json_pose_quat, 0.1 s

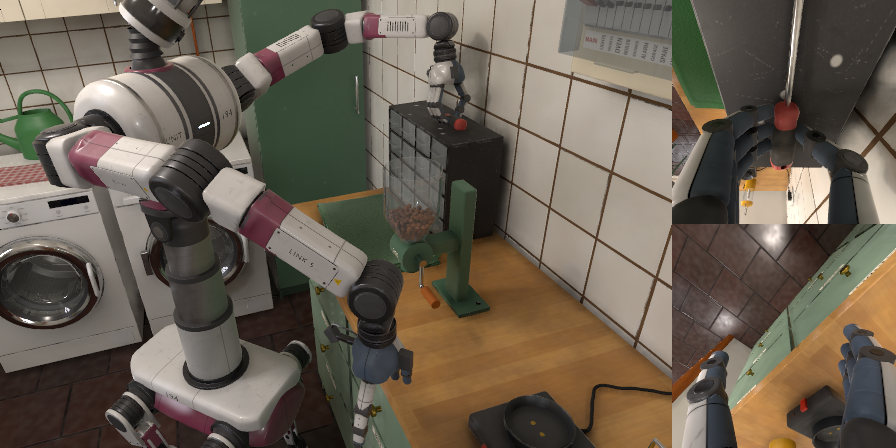R 674 -241 964, 0 0 -100, 0 100 0, 126, tips 0 -75 145, 23 74 147, 0 74 147, -23 74 147. L 544 547 1209, 18 -14 -97, 72 70 4, 22, tips 0 21 143, 23 -18 146, 0 -19 146, -23 -20 146. Camera 920 -774 1640, -43 76 -49, 88 47 -6
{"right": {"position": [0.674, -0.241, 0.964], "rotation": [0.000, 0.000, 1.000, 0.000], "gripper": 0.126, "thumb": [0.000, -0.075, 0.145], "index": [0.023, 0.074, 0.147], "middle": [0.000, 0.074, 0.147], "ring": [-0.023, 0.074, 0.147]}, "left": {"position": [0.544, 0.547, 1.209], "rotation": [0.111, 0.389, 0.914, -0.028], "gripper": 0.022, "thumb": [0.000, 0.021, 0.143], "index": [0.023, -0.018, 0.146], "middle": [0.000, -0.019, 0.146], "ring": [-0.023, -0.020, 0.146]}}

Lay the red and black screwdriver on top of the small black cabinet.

{"left": {"position": [0.544, 0.547, 1.204], "rotation": [0.111, 0.390, 0.914, -0.028], "gripper": 0.007, "thumb": [0.000, -0.006, 0.130], "index": [0.023, -0.003, 0.141], "middle": [0.000, -0.003, 0.140], "ring": [-0.023, -0.003, 0.140]}}
